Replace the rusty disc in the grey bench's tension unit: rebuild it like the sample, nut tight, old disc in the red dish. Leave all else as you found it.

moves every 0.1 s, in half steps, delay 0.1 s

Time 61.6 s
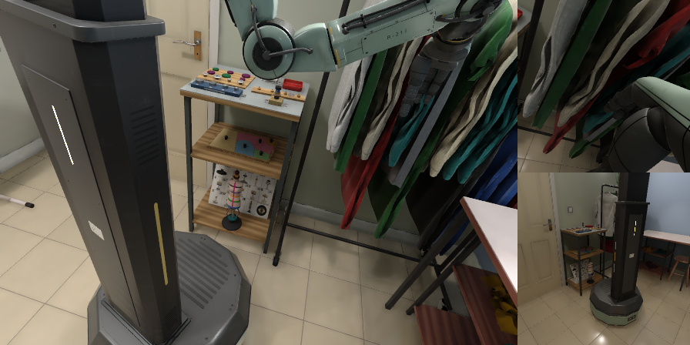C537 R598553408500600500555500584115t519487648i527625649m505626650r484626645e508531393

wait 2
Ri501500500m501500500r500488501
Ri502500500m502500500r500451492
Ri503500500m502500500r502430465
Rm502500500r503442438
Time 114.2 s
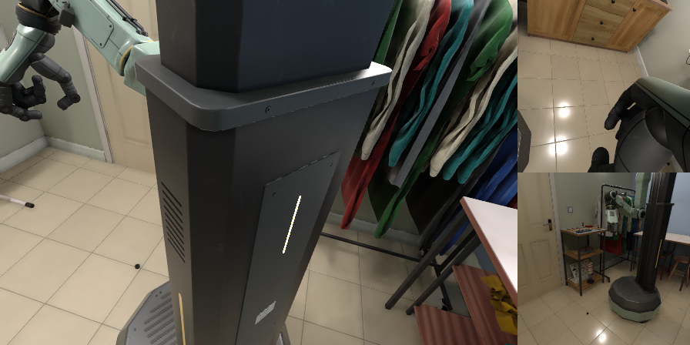C537 R399575382521597514421525445017t522531629i523582631m508552589r487548580e478542355

R492524562499518507500
R491530575499522510500
R491534584499526510500
R493534588499528510500
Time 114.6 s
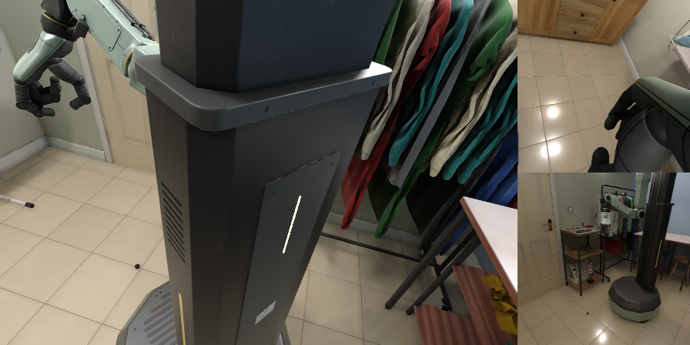C537 R397580394517598510413520456017t522531629i523582631m508552589r487548580e476542356

R491534589500528511500
R490536591500528511500
R490536591497530511500
R491536589497530511500
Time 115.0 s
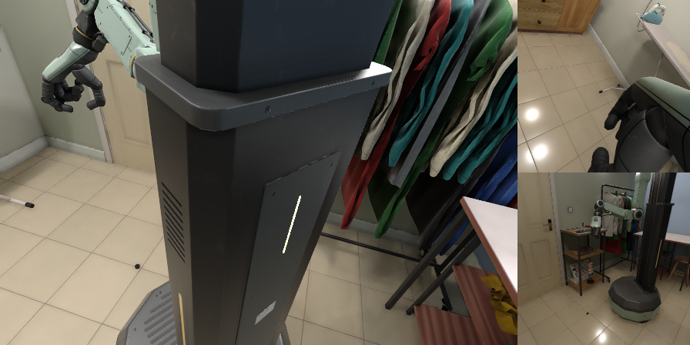C537 R395588414511599504404512475017t522531629i523582631m508552589r487548580e472542360

R492534585500528511500
R492532579502524510500
R492526565501520507500
R494520550500516506500
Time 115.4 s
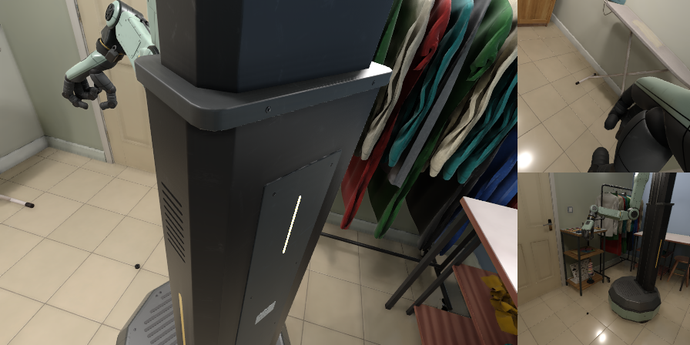C537 R393596433504600500400504496017t522531629i523582631m508552589r487548580e468542367

R496514533501512504500
R497508520501508504500
hold
hold
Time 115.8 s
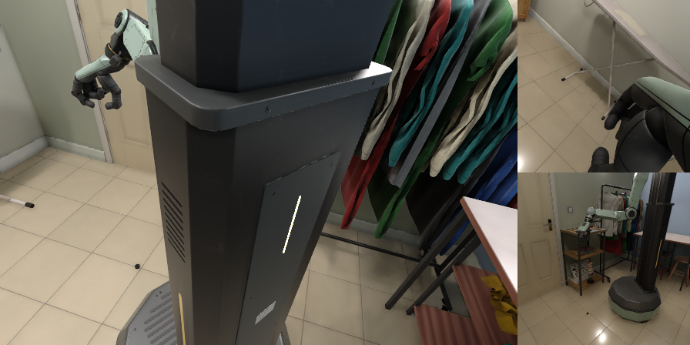C537 R391599441500600499400500505017t522531629i523582631m508552589r487548580e466541371

R500500500
hold
hold
R500504500
R500508500e500510500
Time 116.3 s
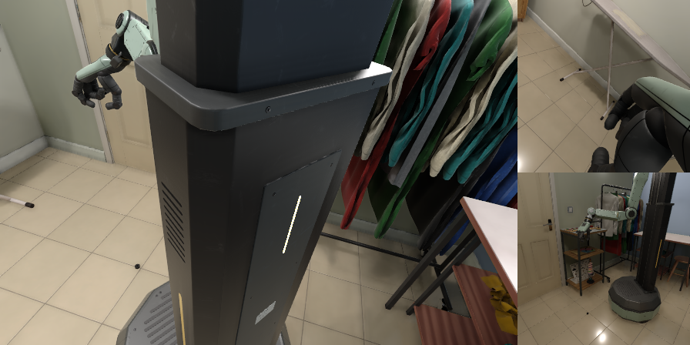C537 R391599441500600500400500506017t522531629i523582631m508552589r487548580e466541371

R500514500e500518500
R500522500e500524500
R500528500e500528500
R500534500e500536500
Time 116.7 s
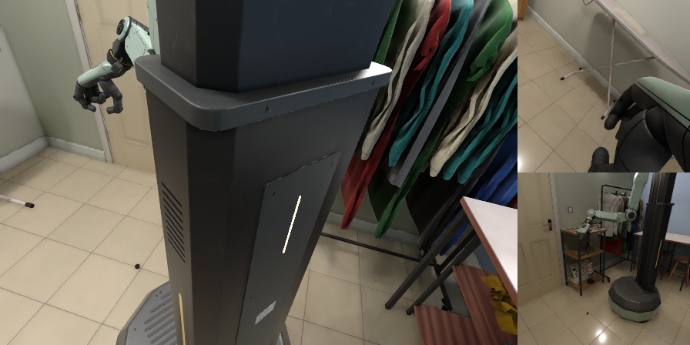C537 R391603441500600500400500506017t522531629i523582631m508552589r487548580e466544371

R500540500e500540500
R500544500e500540500
R500548500e500540500
R500550500e500540500
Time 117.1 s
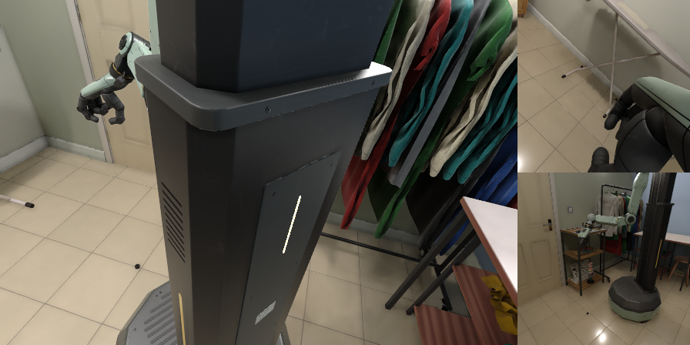C537 R391613441500600500400500506017t522531629i523582631m508552589r487548580e466553371

R500542500e500540500
R500536500e500540500
R500538500e500540500
R500540500e500540500
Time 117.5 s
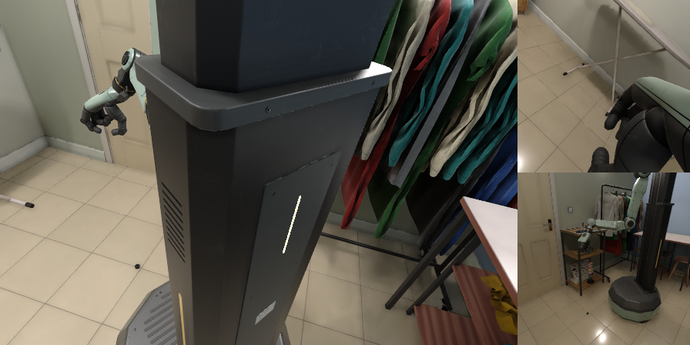C537 R391622441500600500400500506017t522531629i523582631m508552589r487548580e466562371

R500540500e500540500
R500542500e500540500
R500540500e500540500
R500536500e500540500
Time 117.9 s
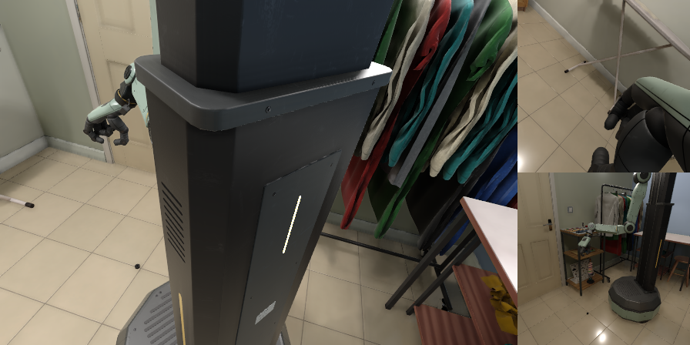C537 R391632441500600500400500506017t522531629i523582631m508552589r487548580e466571371

R500538500e500540500
R500540500e500540500
R500540500e500540500
R500542500e500540500
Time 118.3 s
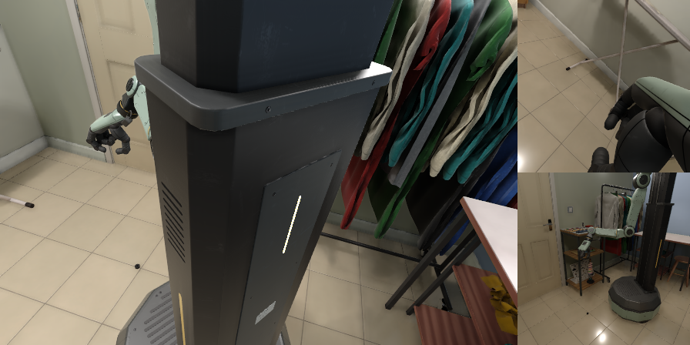C537 R391640441500600500400500506017t522531629i523582631m508552589r487548580e466580371

R500540500e500540500
R500538500e500540500
R500538500e500540500
R500538500e500540500
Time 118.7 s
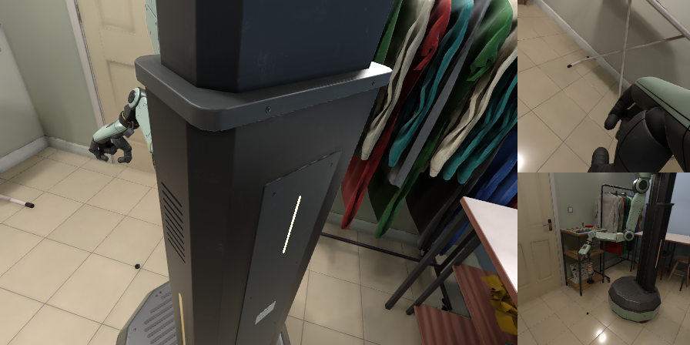C537 R391649441500600500400500506017t522531629i523582631m508552589r487548580e466589371

R500538500e500540500
R500542500e500540500
R500542500e500540500
R500538500e501540499
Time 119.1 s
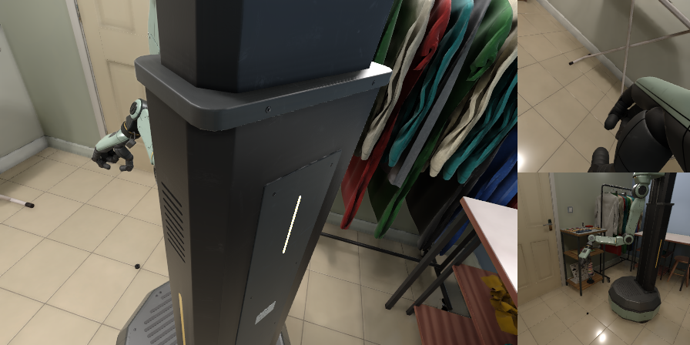C537 R391659441500600500400500506017t522531629i523582631m508552589r487548580e466597371

R500540500e500540500
R501540499e500540500
R500540500e500540500
R500538500e500540500
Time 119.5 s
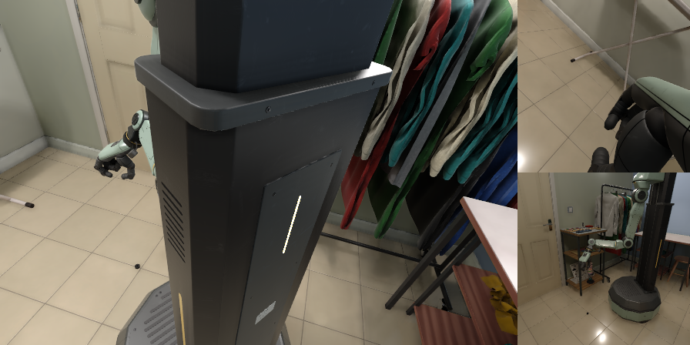C537 R391667441500600500400500506017t522531629i523582631m508552589r487548580e466606371

R500538500e500540500
R500540500e500540500
R500540500e500540500
R500540500e500540500
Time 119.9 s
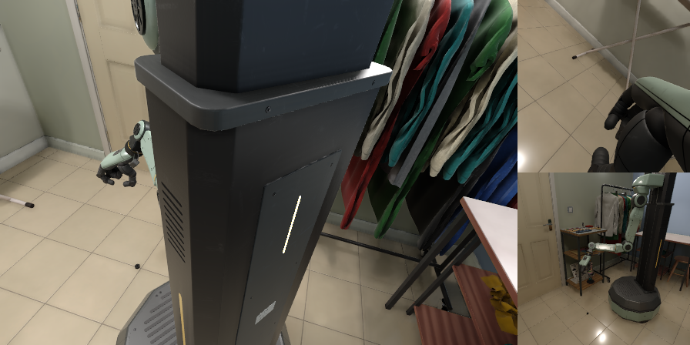C537 R391676441500600500400500506017t522531629i523582631m508552589r487548580e466615371

R500540500e500540500
R500540500e500540500
R500538500e500540500
R500538500e500540500
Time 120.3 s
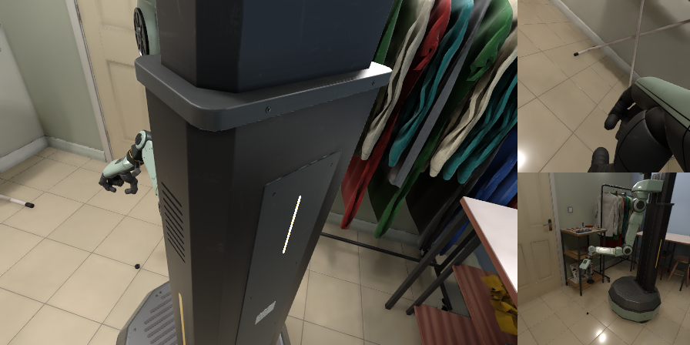C537 R391685441500600500400500506017t522531629i523582631m508552589r487548580e466624371

R500540500e500540500
R500540500e500540500
R500536500e500540500
R500530500e500540500
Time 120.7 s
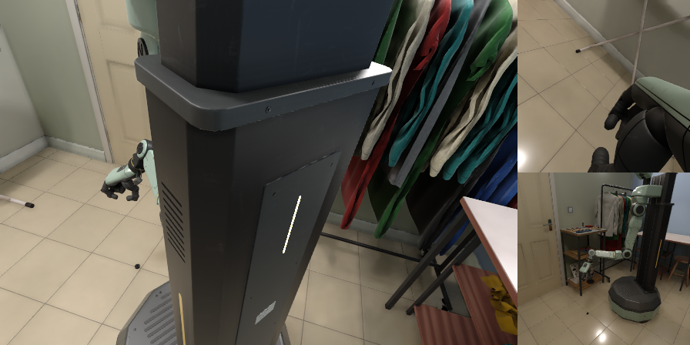C537 R391694441500600500400500506017t522531629i523582631m508552589r487548580e466633371

R500524500e500534500
R500518500e500522500
R500510500e500512500
R500506500
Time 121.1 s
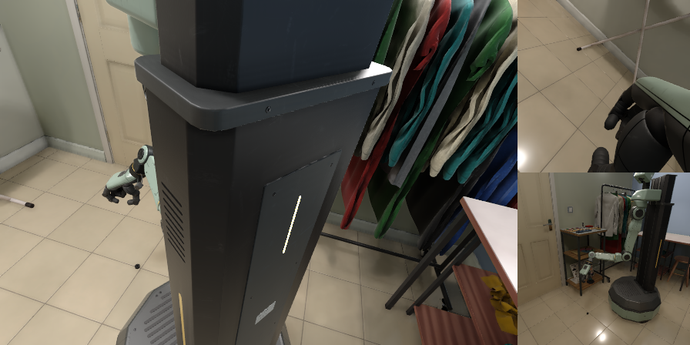C537 R391699441500600500400500506017t522531629i523582631m508552589r487548580e466640371

hold
hold
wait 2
R500506500e500506500
R500516500e500516500
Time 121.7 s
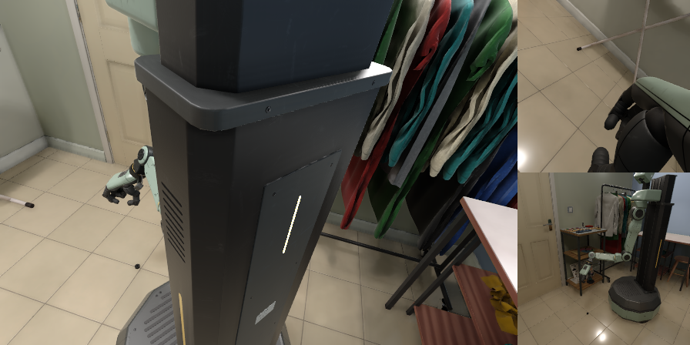C537 R391699441500600500400500506017t522531629i523582631m508552589r487548580e466641371

R500524500e500524500
R500530500e500532500
R500538500e500538500
R501544499e501540499
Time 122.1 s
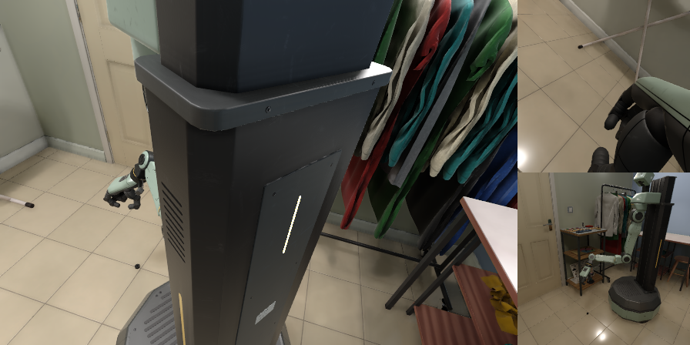C537 R391705441500600500400500506017t522531629i523582631m508552589r487548580e466646371

R500550500e500540500
R500548500e500540500
R500542500e500540500
R500538500e500540500
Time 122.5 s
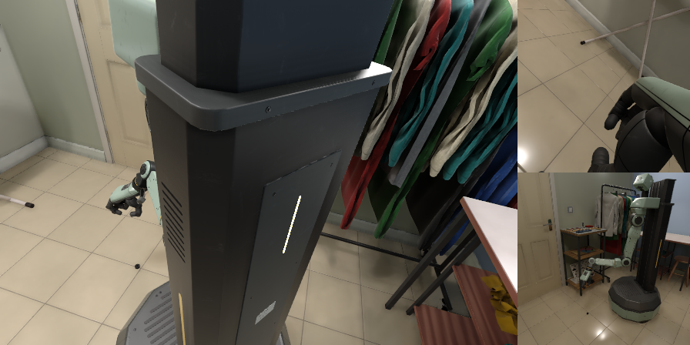C537 R391716441500600500400500506017t522531629i523582631m508552589r487548580e466655371

R500538500e500540500
R500540500e500540500
R500542500e500540500
R500540500e500540500
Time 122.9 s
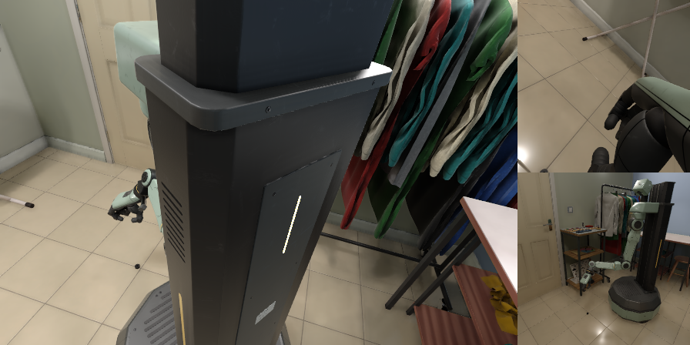C537 R391725441500600500400500506017t522531629i523582631m508552589r487548580e466664371

R500538500e500540500
R500540500e500540500
R500540500e500540500
R500542500e500540500
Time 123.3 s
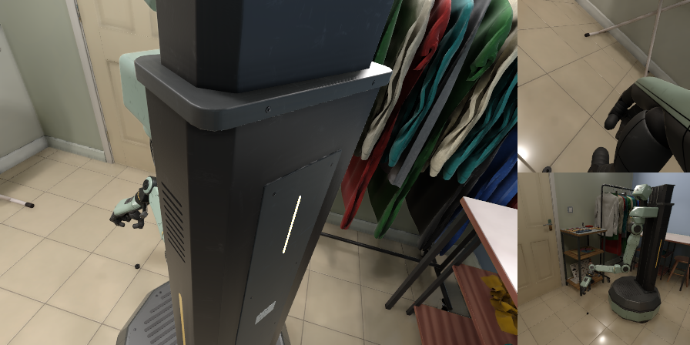C537 R391734441500600500400500506017t522531629i523582631m508552589r487548580e466673371

R500540500e500540500
R500538500e500540500
R500540500e500540500
R500540500e500540500
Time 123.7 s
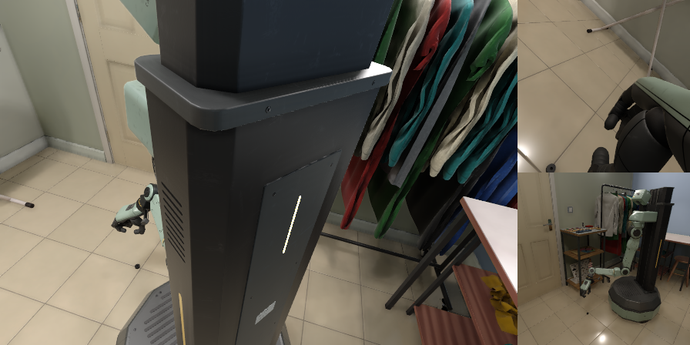C537 R391743441500600500400500506017t522531629i523582631m508552589r487548580e466682371

R500540500e500540500
R500538500e500540500
R500538500e500540500
R500540500e500540500
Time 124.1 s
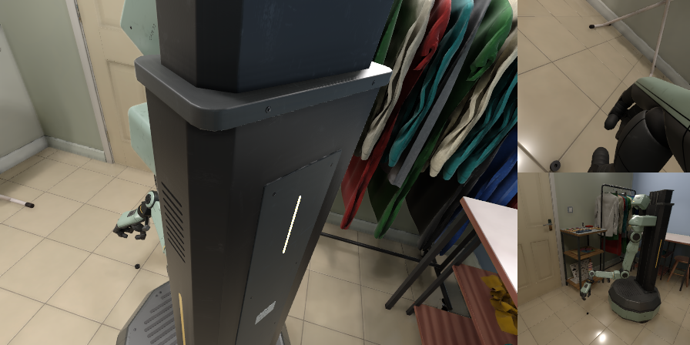C537 R391752441500600500400500506017t522531629i523582631m508552589r487548580e466691371

R500540500e500540500
R500540500e500540500
R500540500e500540500
R500540500e500540500
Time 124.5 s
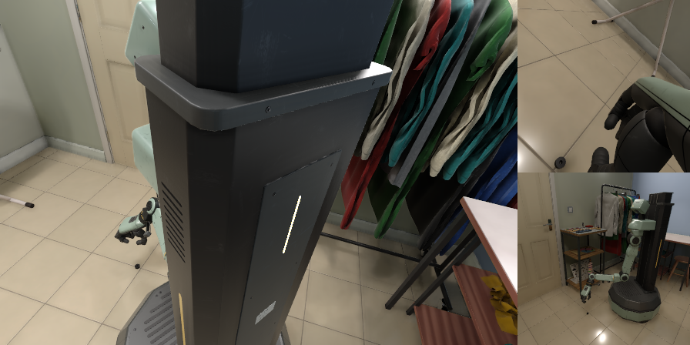C537 R391761441500600500400500506017t522531629i523582631m508552589r487548580e466700371

R500540500e500540500
R500538500e500540500
R500536500e501540499
R500530500e501540499
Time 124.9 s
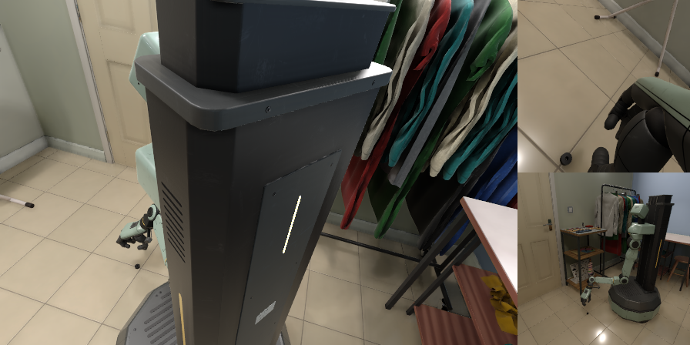C537 R391769441500600500400500506017t522531629i523582631m508552589r487548580e466709371

R501524499e500536500
R500516500e500522500
R500508500
hold
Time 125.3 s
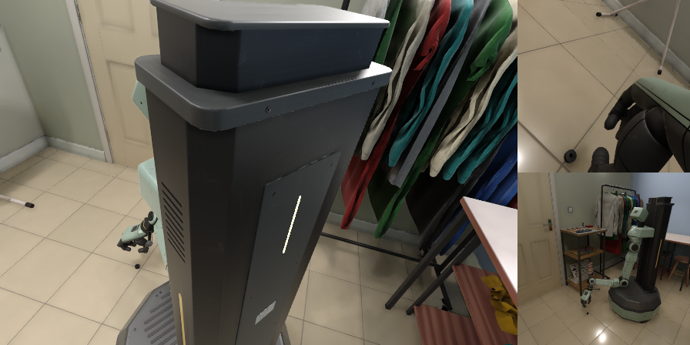C537 R391774441500600500400500506017t522531629i523582631m508552589r487548580e466716371

hold
hold
R499506499500494500500
R499514499500484500500
R499520499500476500500
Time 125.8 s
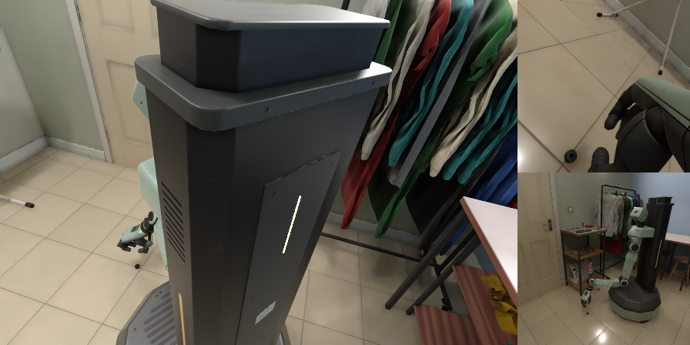C537 R391774441500600500400500504017t522531629i523582631m508552589r487548580e466716371

R497526497500468500500
R496528496500464500500
R496530496500464500500
R499530496500466500500
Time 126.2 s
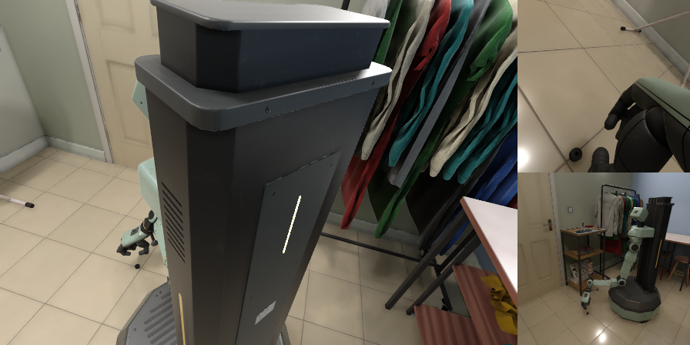C537 R391780440500600500402500481017t522531629i523582631m508552589r487548580e463714377

R499530496500466500500
R497540497500470500500
R497546497500478500500
R499538499500488500500
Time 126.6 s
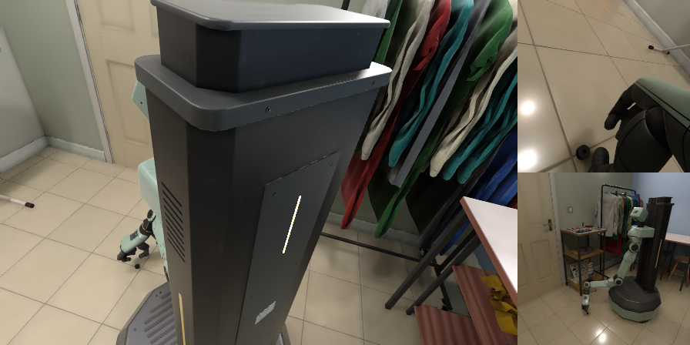C537 R390788439500600500410500457017t522531629i523582631m508552589r487548580e458712385

R500524500
hold
R500502500
hold
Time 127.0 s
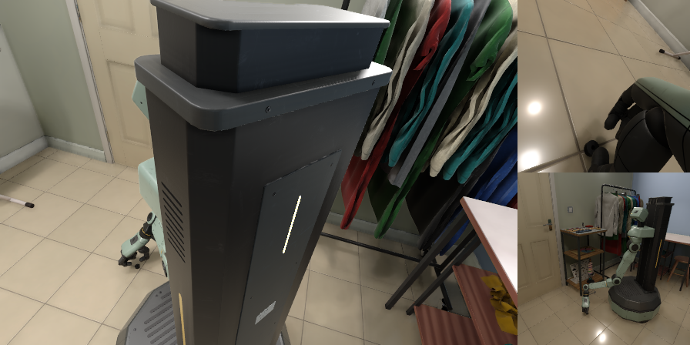C537 R390794439500600500412500452017t522531629i523582631m508552589r487548580e456711388

hold
R500508500
R500514500
R500520500
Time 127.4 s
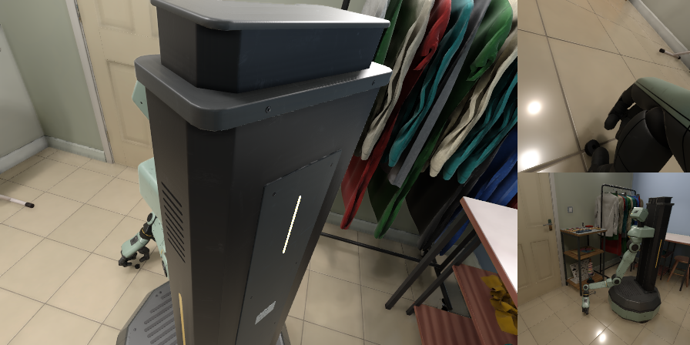C537 R390795439500600500412500452017t522531629i523582631m508552589r487548580e456711388

R499522501
R500522500
R501522501
R501522501
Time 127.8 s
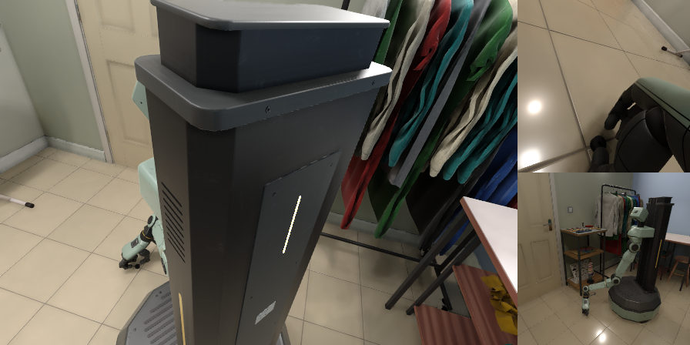C537 R390800439500600500412500452017t522531629i523582631m508552589r487548580e455710390

R500516500
R500508500
hold
hold
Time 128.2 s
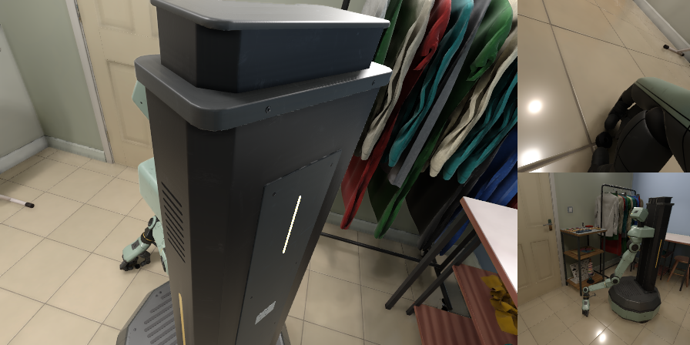C537 R390802439500600500412500452017t522531629i523582631m508552589r487548580e454709392

Rt500502500i500498500
Rt500505500i501495500
Ri501495500
Ri501495500
Ri500495500
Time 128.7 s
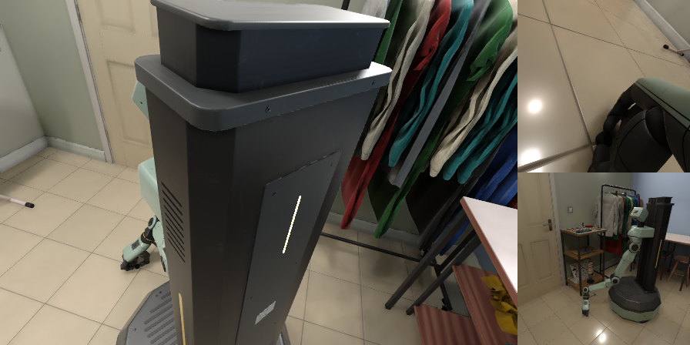C537 R390803439500600500412500452010t522535629i524577631m508552589r487548580e454709392

Rt500501500i500495500
Rt500498500i500499500
Rt501502498i501498498m500500499r500500498
Rt501506497i501495497m500500496r500500496
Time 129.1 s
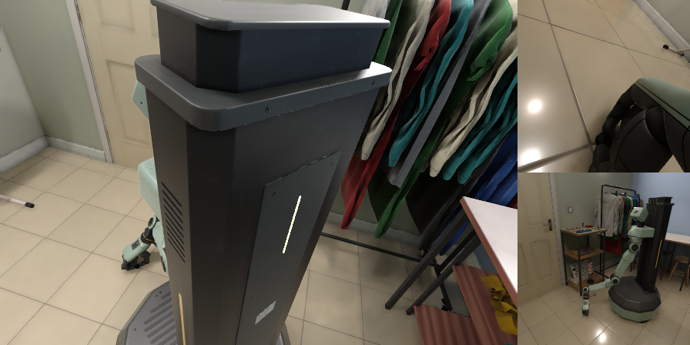C537 R390802439500600500412500452009t522535629i524574631m508552589r487548580e454709392

Rt501508497i501493497
Rm500500496r500500496
Rt500508498i501492497m500500496r500500497
Rm500500496r500500497
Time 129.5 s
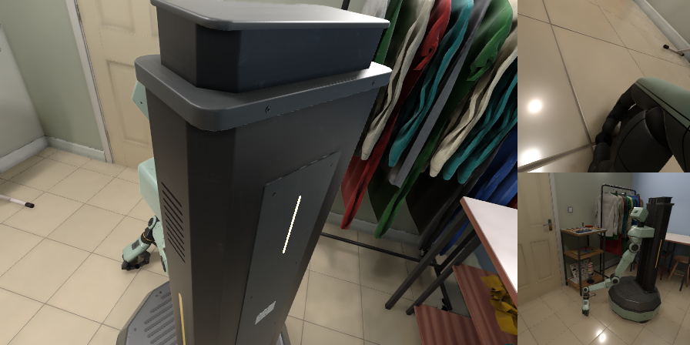C537 R390803439500600500412500452007t523537628i524573630m508552585r487548575e454709392

Ri502491496m500500496r500501497
Rt501508497m500500496r500501497
hold
R500496500m500501497r500501497
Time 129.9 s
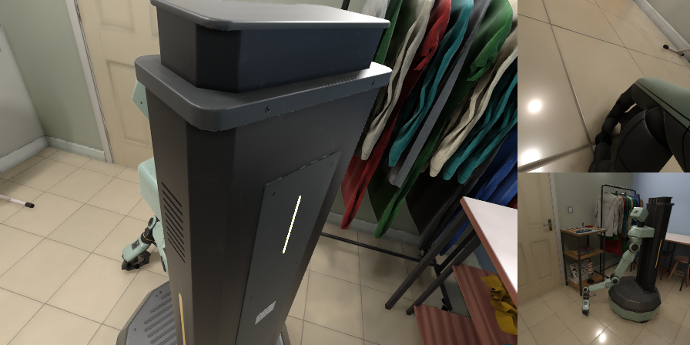C537 R390802439500600500412500452006t522537628i524573630m508552579r487549571e454709392

R500492500
R500486500
R500482500m500501498r500502498
R500478500
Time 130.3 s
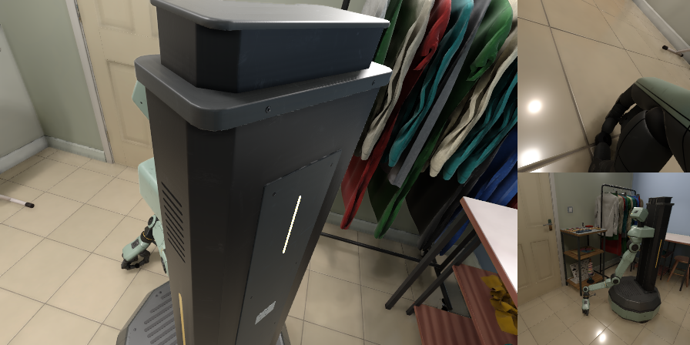C537 R390800439500600500412500452007t522537628i525573631m508553577r486550568e455710391

R500476500
R499480499
R499486499
hold
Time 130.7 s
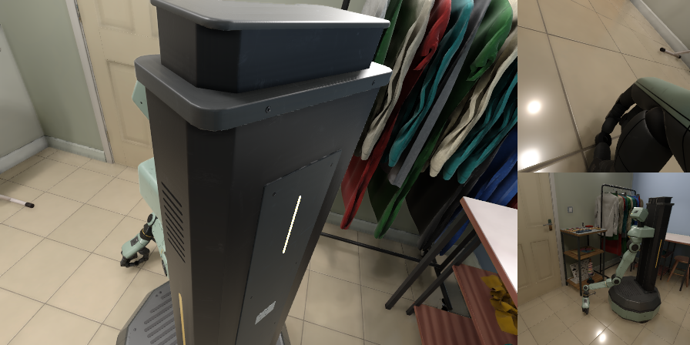C537 R390796439500600500412500452007t522537628i525573631m508554575r486552567e456710389

hold
hold
R501492501500502500500
R501482501500504500500
R500468500500506500500
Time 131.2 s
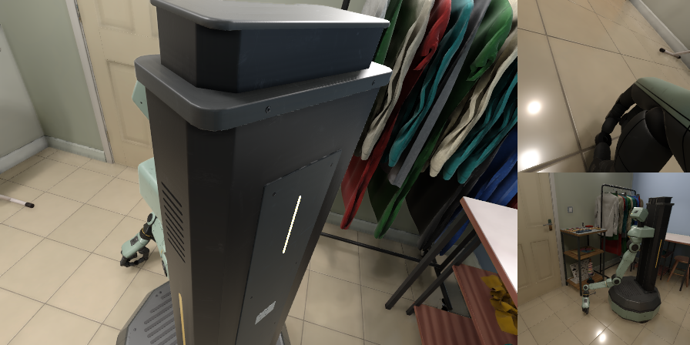C537 R390794439500600500412500452007t522537628i525573631m508554575r486552567e456711388

R499454499500510500500
R500436500500514500500
R503420497499518499500
R508416489499520499500
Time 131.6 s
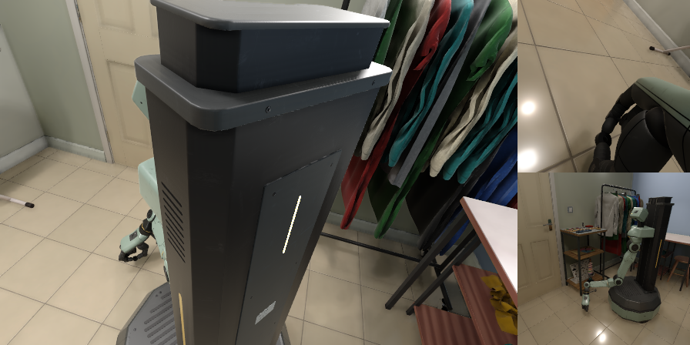C537 R390784439500600500409500459007t522537628i525573631m508554575r486552567e459713383

R514416480500522500500
R522420469500526500500
R532430456499528499500
R538440450497526500500
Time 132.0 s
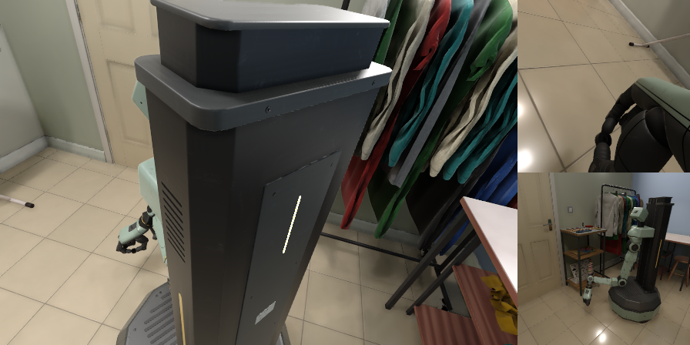C537 R393765435500600501403500476007t522537628i525573631m508554575r486552567e465715373

R539448446499526501500
R538456447499524499500
R532466456499518499500
R522476469499512499500
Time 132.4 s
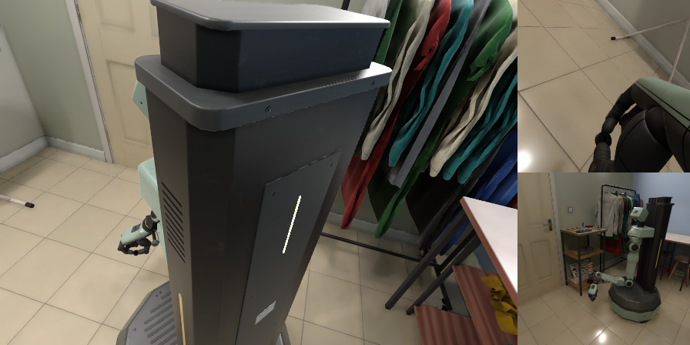C537 R402753424500600500400500496007t522537628i525573631m508554575r486552567e474717358

R514484480499508499500
R508492489499506499500
hold
hold
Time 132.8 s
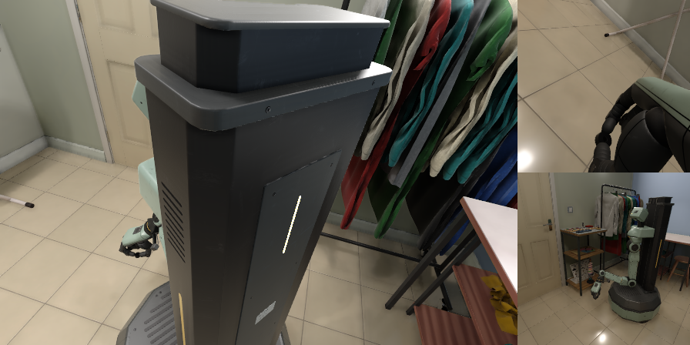C537 R406749419500600500400500503007t522537628i525573631m508554575r486552567e477717352

R500500500
hold
R500498500
R500494500
R500488500e501488499
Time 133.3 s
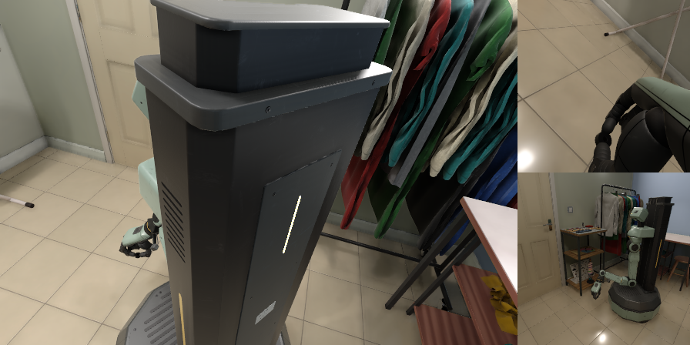C537 R406749419500600500400500503007t522537628i525573631m508554575r486552567e477717352

R500482500e501478499
R500476500e501472499
R500470500e501470499
R500464500e501464499
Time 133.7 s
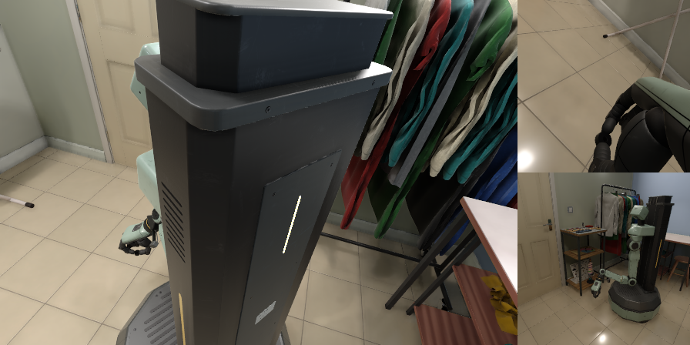C537 R406744419500600500400500503007t522537628i525573631m508554575r486552567e477713352

R500458500e500460500
R500454500e499458501
R500448500e499458501
R500452500e499458501
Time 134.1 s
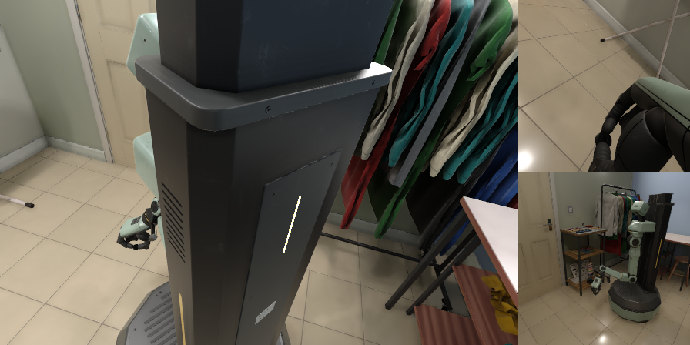C537 R406734419500600500400500503007t522537628i525573631m508554575r486552567e477704352

R500456500e500460500
R500460500e500460500
R500460500e500460500
R500460500e500460500
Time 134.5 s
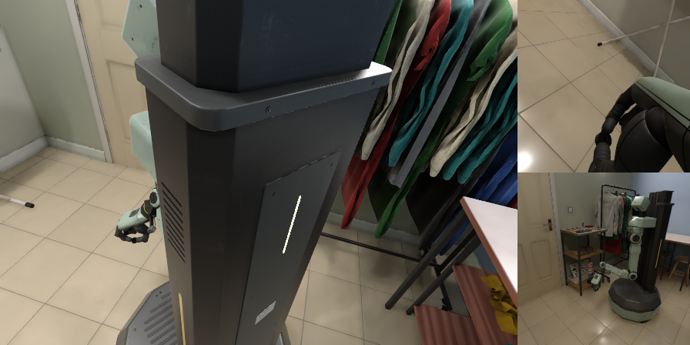C537 R406724419500600500400500503007t522537628i525573631m508554575r486552567e477695353

R500462500e501460499
R500462500e501460499
R500462500e501460499
R500458500e500460500
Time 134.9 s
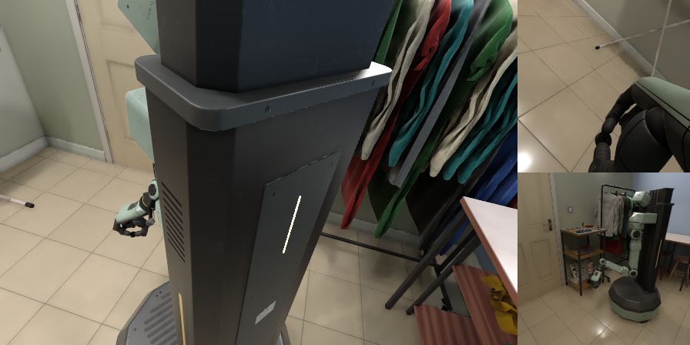C537 R406715419500600500400500503007t522537628i525573631m508554575r486552567e477686352

R500460500e500460500
R500462500e501460499
R500460500e500460500
R500458500e500460500
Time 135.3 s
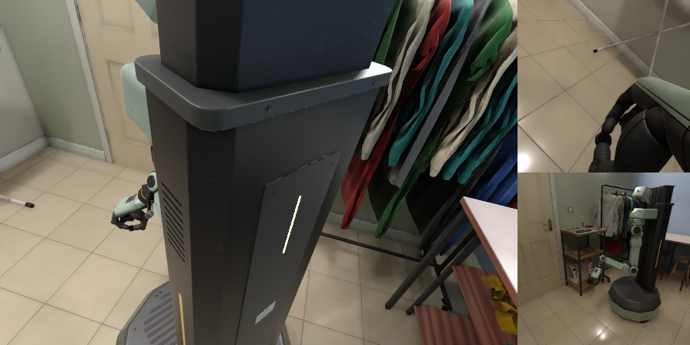C537 R406706419500600500400500503007t522537628i525573631m508554575r486552567e477677352

R500460500e500460500
R500462500e501460499
R500462500e501460499
R500458500e500460500
